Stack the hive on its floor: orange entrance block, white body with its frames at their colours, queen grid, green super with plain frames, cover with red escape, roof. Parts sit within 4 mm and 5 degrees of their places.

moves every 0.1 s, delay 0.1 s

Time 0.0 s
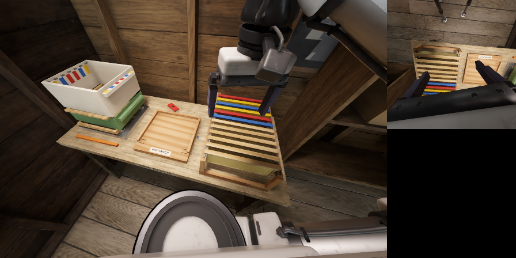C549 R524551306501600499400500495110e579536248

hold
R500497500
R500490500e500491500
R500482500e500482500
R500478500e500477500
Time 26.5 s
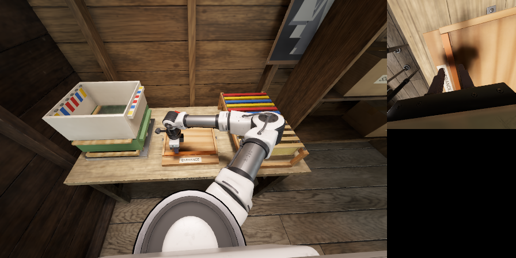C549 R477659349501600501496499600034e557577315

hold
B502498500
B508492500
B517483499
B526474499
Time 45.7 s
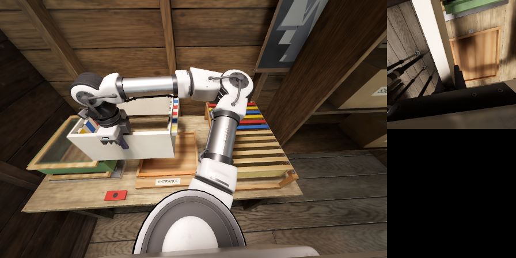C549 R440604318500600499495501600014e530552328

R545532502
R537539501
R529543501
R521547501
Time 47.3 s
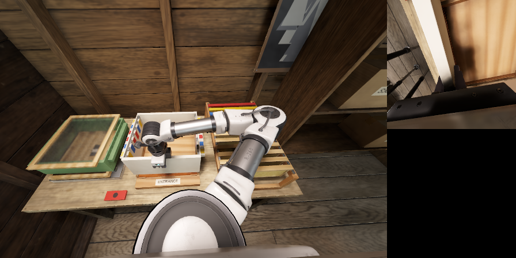C549 R466643317500600501495499600014e555572317

R500507502507500500500
R500503501505500500500
R500499500502500500500
R500498500501500500500
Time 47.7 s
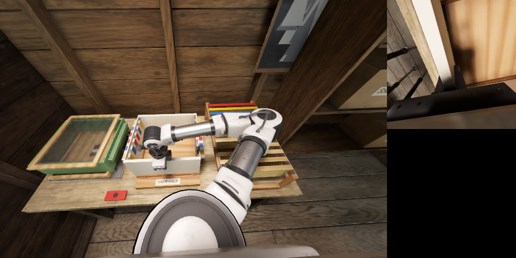C549 R466648317501600502495498600014e555575317

R500497501504500501500
hold
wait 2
R500501501501500500522
hold
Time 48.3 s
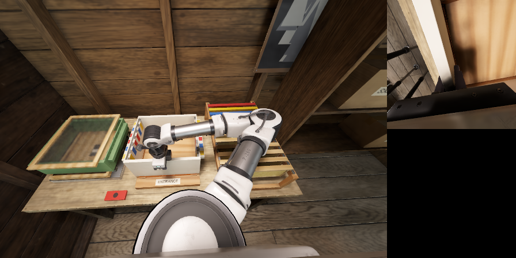C549 R466648317501600500495500600014e555575317

hold
hold
hold
hold
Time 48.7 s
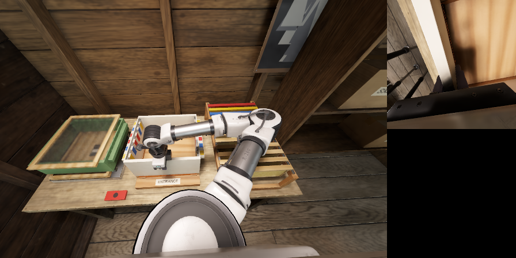C549 R466648318501600500495500600027e554575318

hold
hold
R500492500
R500478500
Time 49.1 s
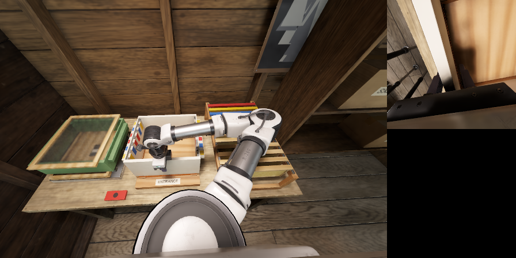C549 R466648318501600501495499600036e555575318

R500462500
R500450500
R500450499
R500458499
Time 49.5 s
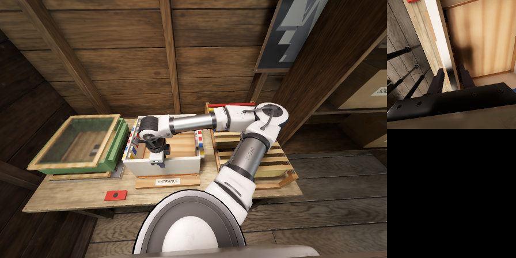C549 R466634318501600501495499600036e555568317

R501472500499500500500
hold
R500497500
R499500500
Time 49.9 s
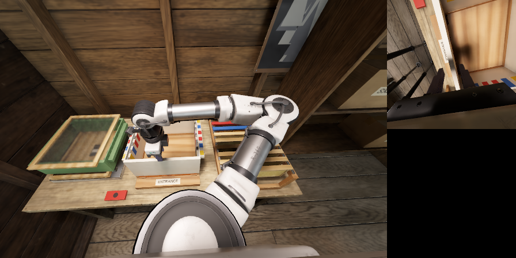C549 R466622318501600501495499600036e556562315

hold
hold
hold
B502496500
B507488500
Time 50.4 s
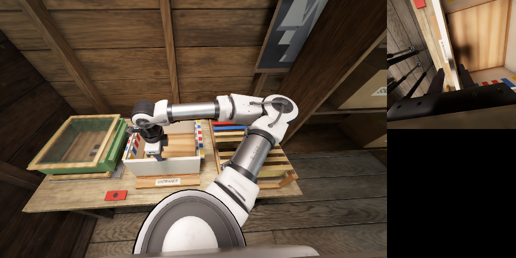C549 R465622318501600500495500600036e556562315

B513478500
B518470501
B522465501
B523462501
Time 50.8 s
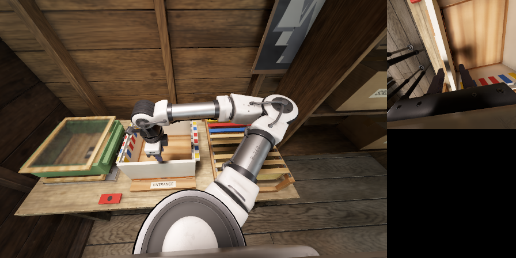C549 R465622318501600500495500600036e556562315

B523462500
B522464501
B520468501
B516474501
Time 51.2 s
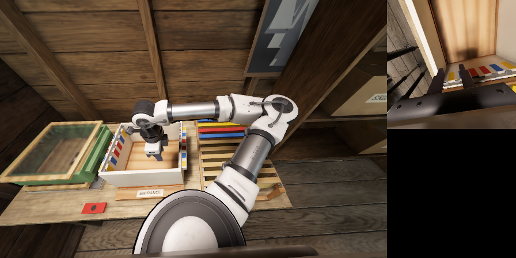C549 R465622318501600500495500600036e555562315

B511482500
B505491500
hold
hold
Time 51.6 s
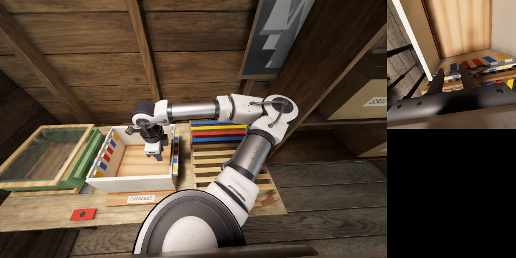C549 R465622318501600500495500600036e555562315

hold
hold
hold
hold
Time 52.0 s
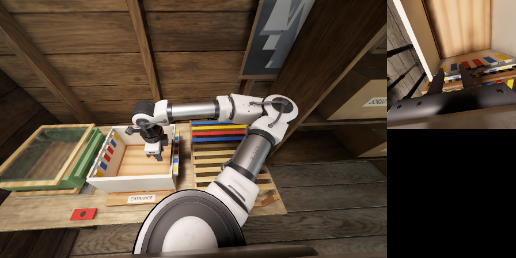C549 R465622318501600500495500600036e556562315

R510499507
R522497516
R533495524
R539495529500500500497
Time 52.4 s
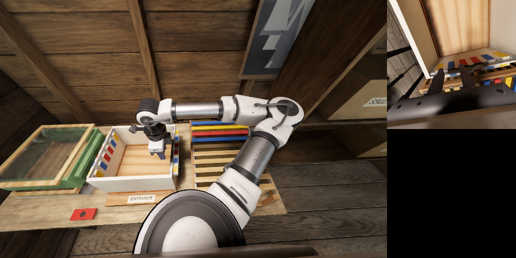C549 R470621321501600500495500600036e560562312

R543495532
R544495532
R544494532500500500496
R544494532
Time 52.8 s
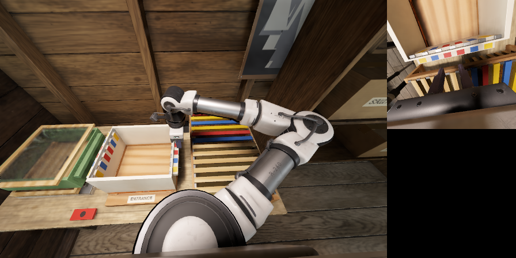C549 R487619333500600500495500600033e571564300

R543496531
R540500530
R533510525
R525520519
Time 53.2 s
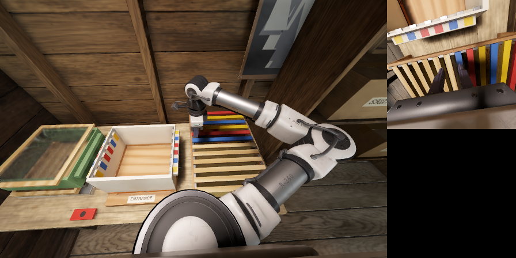C549 R504618346500600500495500600032e576566291

R515526511
R507525505
R501516501
hold
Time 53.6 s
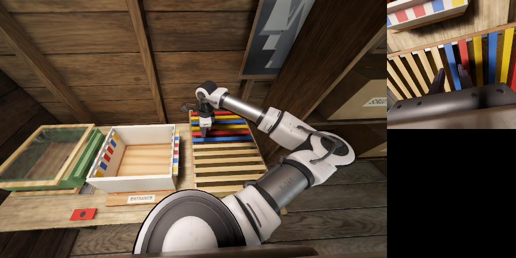C549 R512627351501600500495500600032e578571289

hold
hold
hold
R512502501
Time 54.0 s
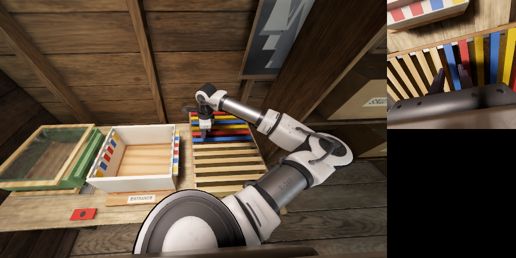C549 R512628351501600500495500600032e578572289

R525504501
R538505502
R544506502
R545510502
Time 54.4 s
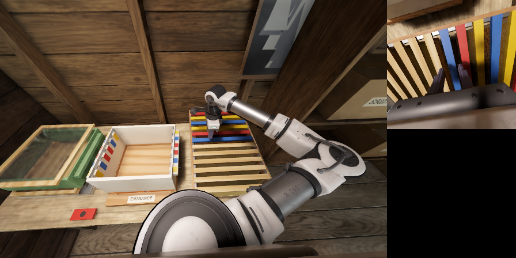C549 R523630352501600500495500600032e581572284

R541514502
R530520501500500499500e506513487
R518526500
R508526500
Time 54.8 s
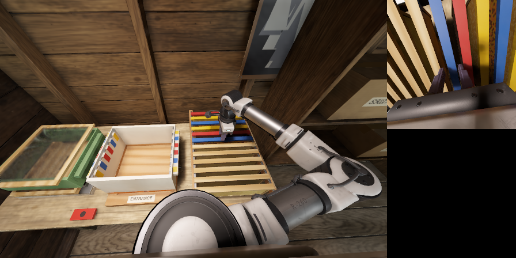C549 R538637352501600500495500600032e584576275

R503522500
R500513500
hold
hold
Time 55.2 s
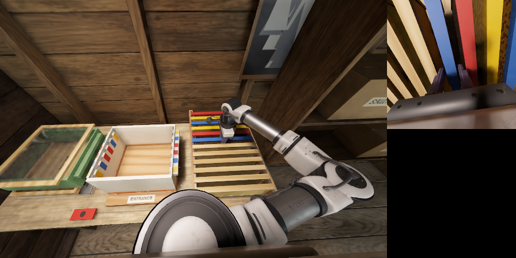C549 R540644352501600500495500600032e584580274

R500500500500500500468
hold
hold
hold
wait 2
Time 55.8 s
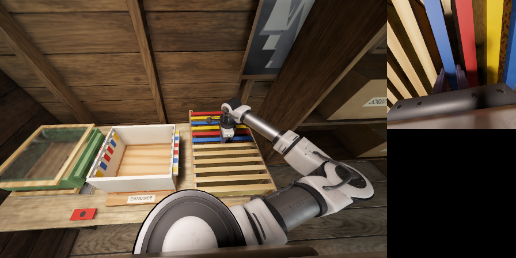C549 R540644352501600500495500600022e584580274

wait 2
R500486500
R500471500
R500456500
R500447500
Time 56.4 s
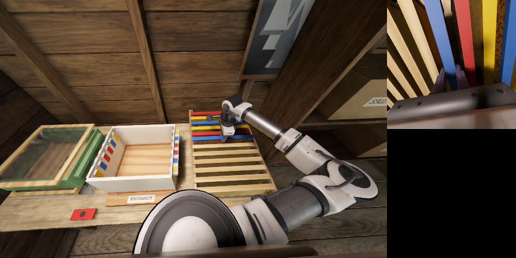C549 R540639352501600500495500600021e584577274

R500443500
R500442500
R499443500
R498443500
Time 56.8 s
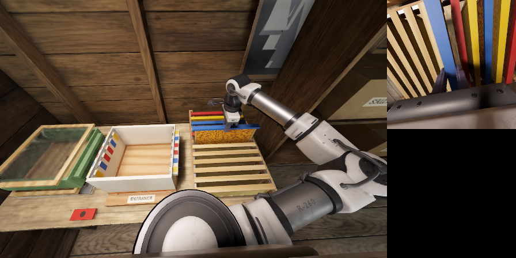C549 R539616352501600500495500600021e584566274

R493445498e491460500
R487447496e490460499
R477455492e489467502
R467465488e490476505
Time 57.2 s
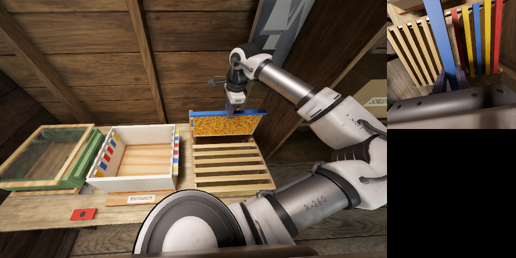C549 R536593352501600500495500600021e581551274

R457479485
R450489483e491492515
R448498482e490497520
R447503482
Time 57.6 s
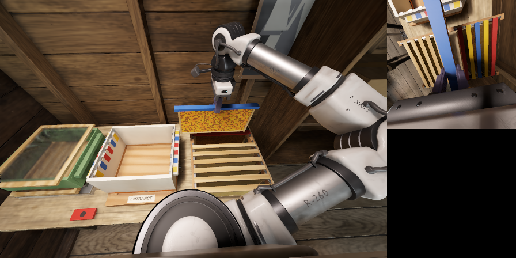C549 R520583346502600500495500600021e576543278

R447506481
R447506481
R447506482e480493528
R447506482e478497532
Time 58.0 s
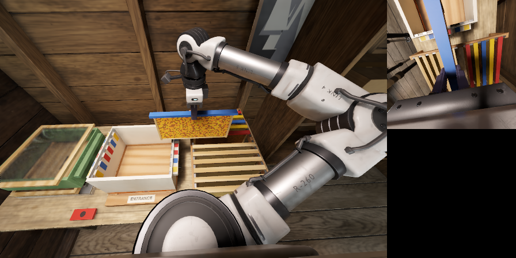C549 R497585338501600500496500600021e571540287

R447505482e475506539
R447505482e471503538
R447505482e466504539
R448505481500501500500e462505539
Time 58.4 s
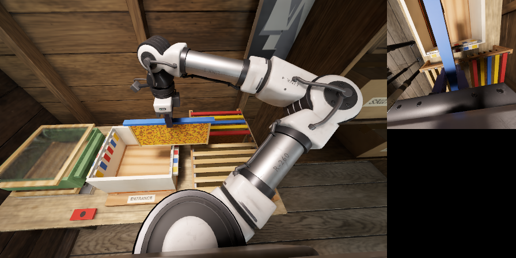C549 R475588331501600500496500600021e560540302

R447505481e458503536
R448506482e454507536
R448505482e451505532
R449505483
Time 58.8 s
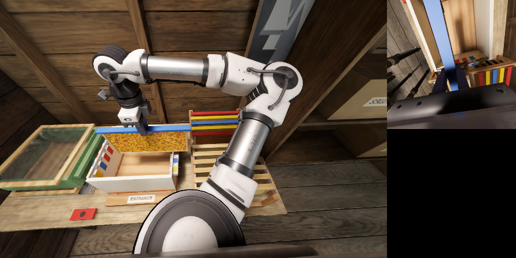C549 R453590323502600501497499600021e543542318

R458504486
R469503489e469501512
R484501494e483507509
hold
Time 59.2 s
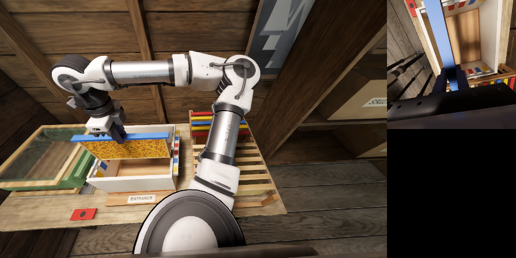C549 R436593318502600501496499600021e525541326

hold
hold
R500513500
R500528501
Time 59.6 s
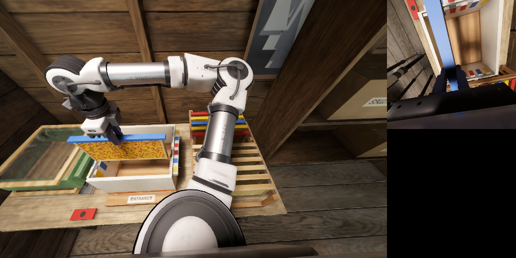C549 R434593317501600501496499600021e523543327

R500543500
R500551500
R500556500
R500554500
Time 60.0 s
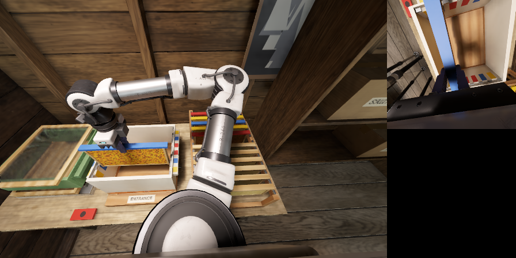C549 R434609317501600501496499600021e523549329

R500545499
R500532499
R500516500
R500505500
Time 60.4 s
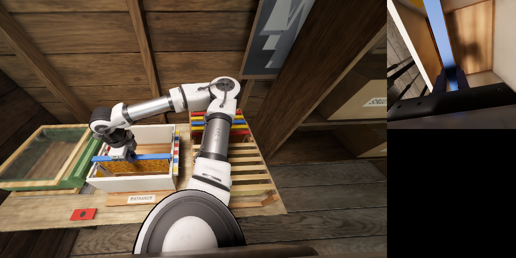C549 R435628317501600501496499600021e522558332

hold
hold
hold
R500501501500499501500
R500506500
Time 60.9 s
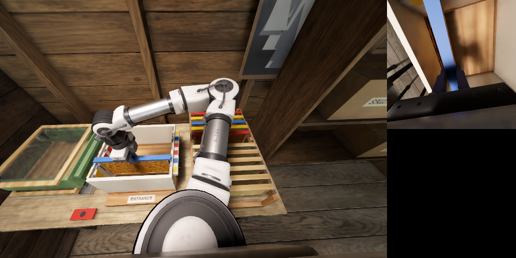C549 R434630317501600501496499600021e522558332

R501511500
R501513500
R500512500
R500507499
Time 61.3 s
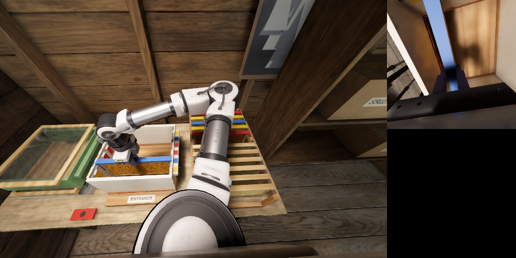C549 R435635317500600501495499600021e523561333

hold
hold
R500500500500500500511
hold
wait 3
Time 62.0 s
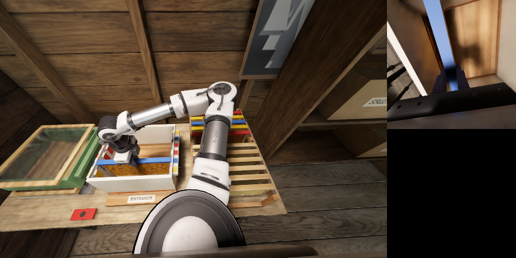C549 R435636317501600501495499600021e522561333

hold
R500498500
R500486500
R500473501
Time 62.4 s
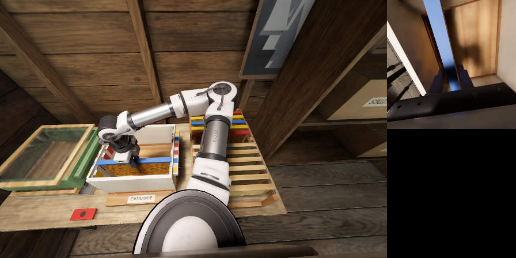C549 R435636317501600501495499600032e522561333

R505464503
R512463507
R523472513
R533484519
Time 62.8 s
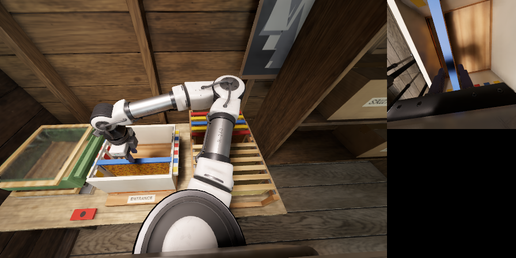C549 R437623319501600501495499600032e526555330

R542497525
R547504528
R549508529
R549508529
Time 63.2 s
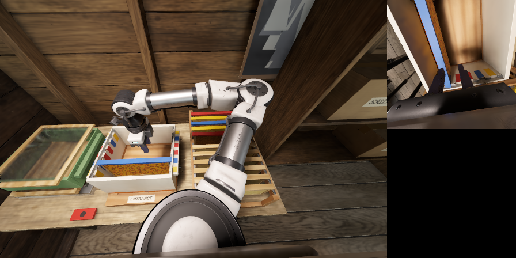C549 R453619328501600500495500600032e543555323

R549508529e538512474
R549507529e534512474
R549507529
R548507529
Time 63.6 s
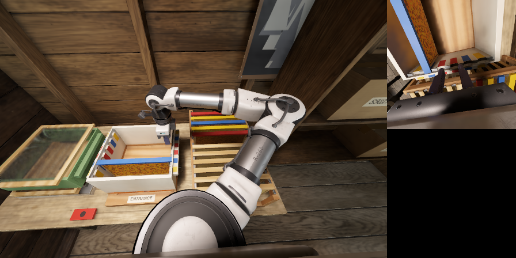C549 R473623340501600500495500600032e559560312

R549507529
R549508529
R548508529
R546507528
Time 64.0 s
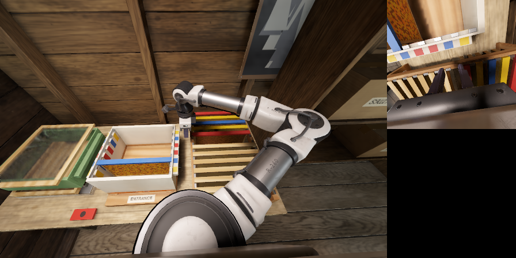C549 R494626351501600500495500600032e569563302

R539505523
R529504517
R515502509
R505501503
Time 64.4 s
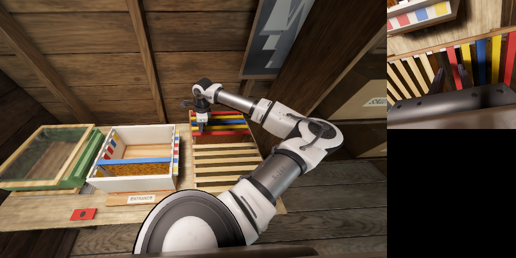C549 R510628361501600500495500600032e573566296

hold
hold
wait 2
R499500500
hold
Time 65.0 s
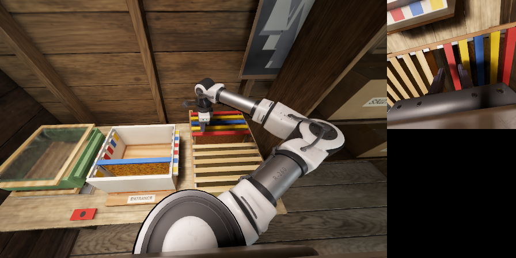C549 R512628362501600500495500600032e573566296

R499500500
hold
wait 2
R511501501
R524503501
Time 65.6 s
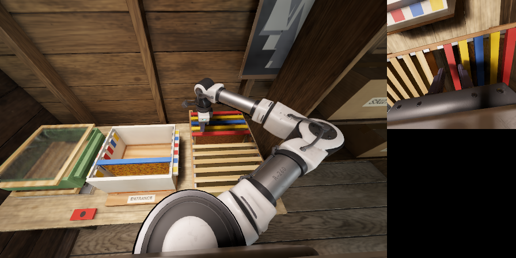C549 R511628362501600500495500600032e573566296

R538506502
R546508503
R547510503
R541513502
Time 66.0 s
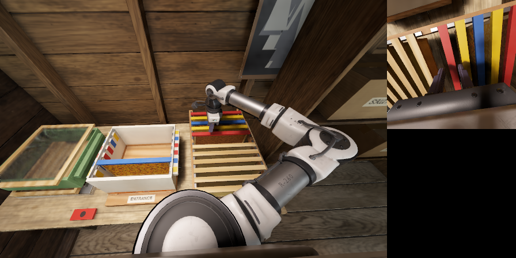C549 R525630362501600500495500600032e578567289

R529520501
R518526501
R508527500
R503523500
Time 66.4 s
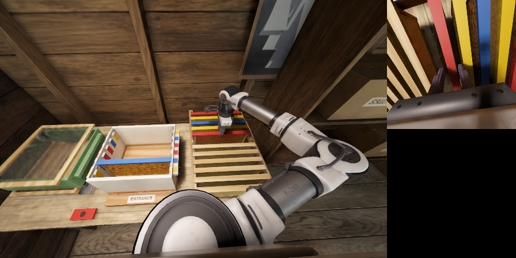C549 R538638363501600500495500600032e581571284

R501513500
hold
R499500500
R499500500500500500468
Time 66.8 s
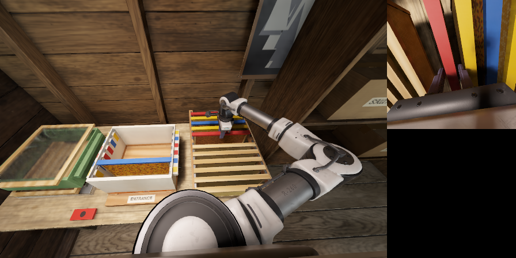C549 R539644363501600500495500600032e581574284

hold
hold
hold
hold
